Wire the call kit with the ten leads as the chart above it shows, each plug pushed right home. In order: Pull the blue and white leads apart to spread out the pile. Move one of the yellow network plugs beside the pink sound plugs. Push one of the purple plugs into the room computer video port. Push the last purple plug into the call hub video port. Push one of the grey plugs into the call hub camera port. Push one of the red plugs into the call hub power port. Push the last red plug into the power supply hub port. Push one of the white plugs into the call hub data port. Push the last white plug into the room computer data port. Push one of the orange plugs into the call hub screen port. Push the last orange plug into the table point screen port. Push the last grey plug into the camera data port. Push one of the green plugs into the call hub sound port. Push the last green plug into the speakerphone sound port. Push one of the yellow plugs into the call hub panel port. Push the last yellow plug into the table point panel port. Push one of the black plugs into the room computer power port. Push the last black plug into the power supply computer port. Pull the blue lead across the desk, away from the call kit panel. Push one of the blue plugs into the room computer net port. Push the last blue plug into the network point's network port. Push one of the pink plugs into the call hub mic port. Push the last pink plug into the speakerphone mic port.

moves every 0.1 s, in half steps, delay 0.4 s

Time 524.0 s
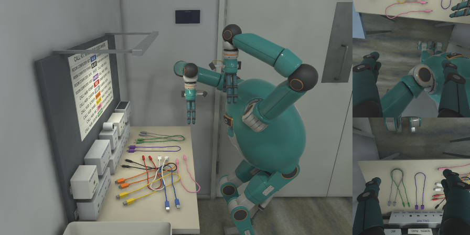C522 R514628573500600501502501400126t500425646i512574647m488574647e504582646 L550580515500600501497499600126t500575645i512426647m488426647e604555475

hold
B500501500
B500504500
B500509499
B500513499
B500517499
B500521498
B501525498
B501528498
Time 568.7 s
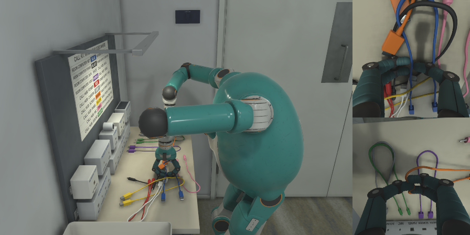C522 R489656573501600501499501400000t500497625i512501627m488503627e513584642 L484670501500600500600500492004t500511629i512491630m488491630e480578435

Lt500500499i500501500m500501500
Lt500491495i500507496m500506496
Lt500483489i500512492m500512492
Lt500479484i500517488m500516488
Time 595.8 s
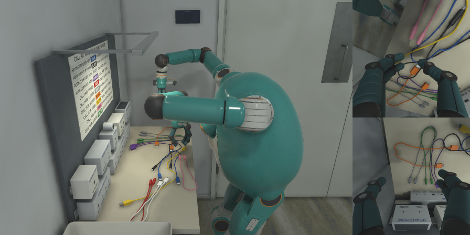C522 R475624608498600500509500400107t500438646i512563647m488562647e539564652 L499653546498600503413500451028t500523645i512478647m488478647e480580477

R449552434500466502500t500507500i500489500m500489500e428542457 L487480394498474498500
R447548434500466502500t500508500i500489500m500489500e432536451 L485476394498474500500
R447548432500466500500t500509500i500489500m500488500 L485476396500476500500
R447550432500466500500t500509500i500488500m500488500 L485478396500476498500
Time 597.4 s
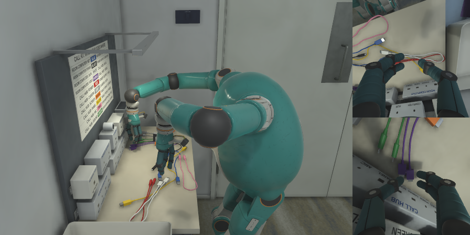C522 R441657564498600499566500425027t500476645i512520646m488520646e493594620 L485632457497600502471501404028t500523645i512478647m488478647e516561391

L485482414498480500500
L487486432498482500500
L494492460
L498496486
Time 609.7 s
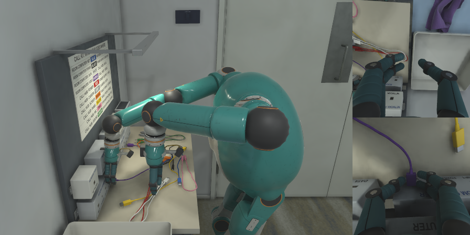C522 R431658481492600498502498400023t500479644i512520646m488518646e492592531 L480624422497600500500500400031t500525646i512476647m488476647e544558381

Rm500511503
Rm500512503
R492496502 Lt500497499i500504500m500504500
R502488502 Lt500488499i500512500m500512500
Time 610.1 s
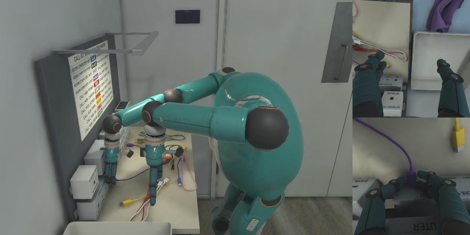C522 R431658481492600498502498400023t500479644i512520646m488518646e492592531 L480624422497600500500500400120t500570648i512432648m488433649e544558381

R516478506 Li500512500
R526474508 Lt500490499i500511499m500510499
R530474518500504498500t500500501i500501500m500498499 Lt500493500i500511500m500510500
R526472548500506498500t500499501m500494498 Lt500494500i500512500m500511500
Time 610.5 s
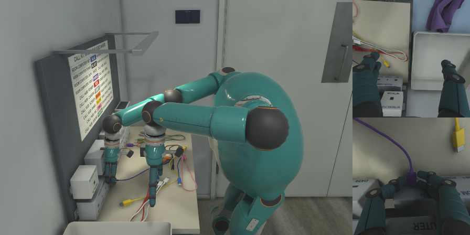C522 R431658482492600498502498400023t500479644i512520646m488519647e492592532 L480624422497600500500500400126t500574646i512427647m488427647e544558381

R519474580500508498500t500498501i500501500m500493498 Lt500495500i500512500m500511500
R509484598500508498500e475502612 Lt500494500i500512496m500511499
R505494602500508496500e485502604 Lt500493500i500512491m500511494
R503500602502508496500e493506598 Lt500491500i500514485m500512489
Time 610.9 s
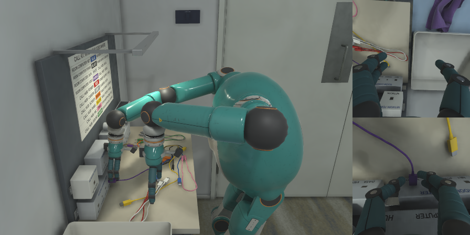C522 R436653483491600497501498400028t500479644i512520646m488529649e485592545 L480624422497600500500500400100t500560645i512443647m488442647e543558381

R503502600502508496500m500499500e499508594 Lt500491498i500511488m500512486
R501500600502508498500 Lt500491494i500510493m500511490
R501498602502508498500 Lt500491491i500510498m500510495
R503500602502508498500 Lt500489487i500512499m500510498
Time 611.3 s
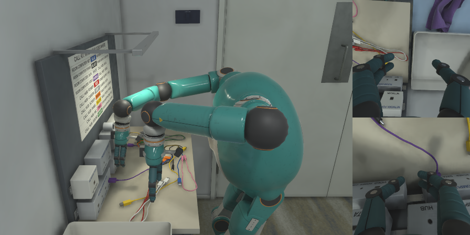C522 R438649502492600498495497400027t500478645i512521646m488523647e479593568 L480624422497600500500500400077t500553646i512460643m488457645e544558381

R501500600500508498500 Lt500489490i500505500m500511499
R501500600500508498500 Lt500491494i500505500m500506500
R501500600502508498500 Lt500493498i500503500m500505500
R503500600502508498500e529490572 Lt500495499
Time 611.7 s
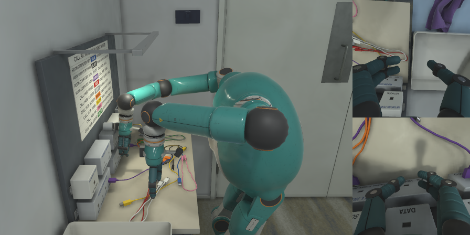C522 R439649524493600499489499401027t500478645i512521646m488522647e480594589 L480624422497600500500500400051t500540640i512474631m488472632e544558381

R501506598502508498500e533490568 Lt500495500
R501518594502508498500e535498562 Lt500493500
R499530586500508498500
R489532568500506498500 Lt500499500
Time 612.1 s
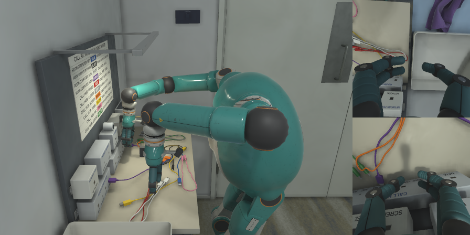C522 R439649546494600500483499401027t500478645i512521646m488522647e486595606 L480624422497600500500500400030t500528630i512482631m488481631e544558381

R480524546502504498500 Lt500498498i500503499m500503498
R488512522 Lt500500499i500501500m500501500
Lt500496499i500503499m500503499
Lt500498501i500499501m500499501
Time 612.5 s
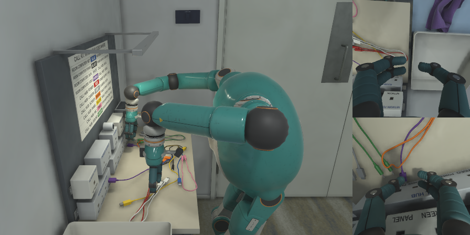C522 R440653566496600501477500403027t500478645i512521646m488522647e493594620 L480624422497600500500500400021t500521630i512483631m488483631e544558381

hold
hold
R494522500498494500500 Li500499500m500499500
R492544500498488500500
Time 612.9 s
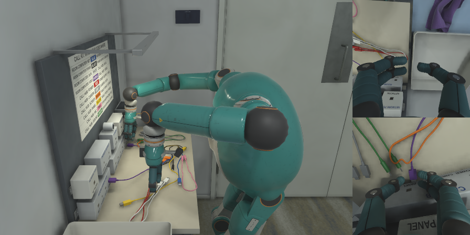C522 R438656572497600502475501403027t500478645i512521646m488522647e494595622 L480624422497600500500500400018t500519629i512484630m488484630e544558381

R496550502500490498500
R498540500
R498524500
R500510502
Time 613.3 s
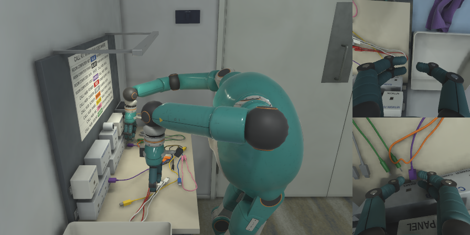C522 R437657572496600501477500403027t500478645i512521646m488522647e494596621 L480624422497600500500500400017t500518629i512483631m488483631e544558381

hold
Ri500501500
R500502502
Ri500501501
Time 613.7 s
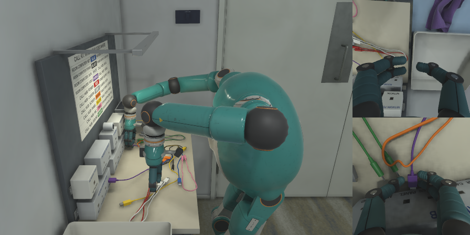C522 R436666572497600501481501402027t500478645i512521646m488522647e494600620 L480624422497600500500500400018t500518630i512483631m488483631e544558381

hold
Rt500499501
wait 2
Rt500504500i500496500m500496500
Rt500506500i500495500m500495500
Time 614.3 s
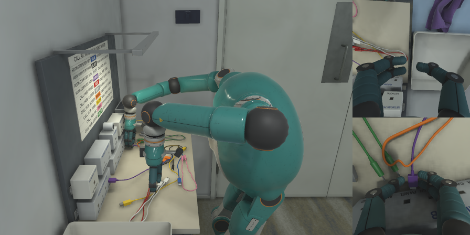C522 R436666572497600501481500402027t500478646i512521647m488522647e494600620 L480624422497600500500500400018t500518630i512483631m488483631e544558381

Ri500495500m500495500
Rt500506500i500495500m500495500
Rt500501500i500499500m500495500
Rt500508497i500494498m500494498
Rt500521489i500484493m500485493
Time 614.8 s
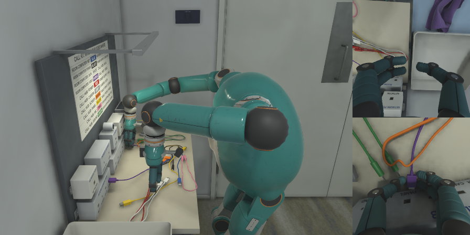C522 R436666572497600501481501402020t500481646i512518647m488518647e494600620 L480624422497600500500500400018t500518630i512483631m488483631e543558381

Rt500533481i500475488m500476488
Rt500534479i500474487m500474486
Rm500473487
hold
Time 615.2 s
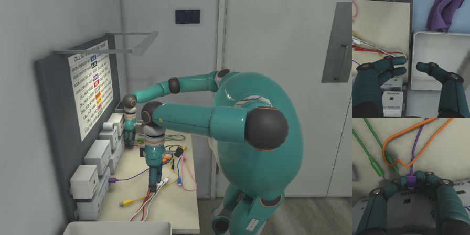C522 R436666572497600501481501402016t500483646i512517647m488516647e494600620 L480624422497600500500500400018t500518630i512483631m488483631e543558381

Rt500531481
hold
R502498500
R518480494500496502500
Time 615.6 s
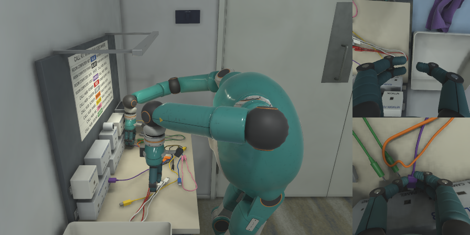C522 R437666572497600501481501402011t500486644i512513645m488516646e494600620 L480624422497600500500500400018t500518630i512483631m488483631e544558381

R538460486500492502500t500529483i500479490m500474488
R554456468500488502500t500524488i500483493m500479491
R564464447498484500500t500522489i500485494m500480492
R561472431498482500500
R553478424500482502500i500484493m500480491e484492478
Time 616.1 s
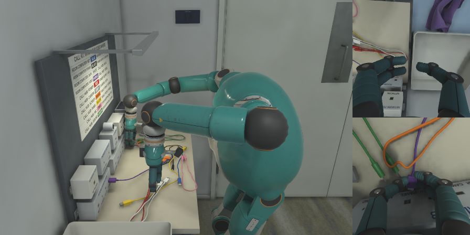C522 R438665572497600501482500402011t500487644i512513645m488516646e495600621 L480624422497600500500500400018t500518630i512483631m488483631e544558381

R533488414500482502500
R511494408498482502500
R485504410498482502500
R463508416498482502500
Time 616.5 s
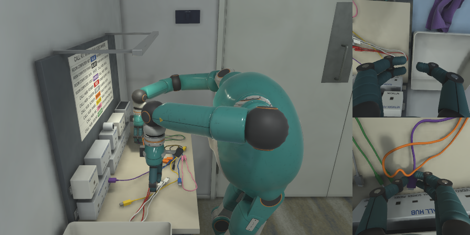C522 R450656562495600500493499400011t500486644i512513645m488516647e496597623 L480624422497600500500500400018t500518630i512483631m488483631e544558381

R447514424498482502500
R441516434498484502500t500526486i500481492m500477490
R446512450t500529483i500479490m500475488
R456508468t500531481i500477488m500472486
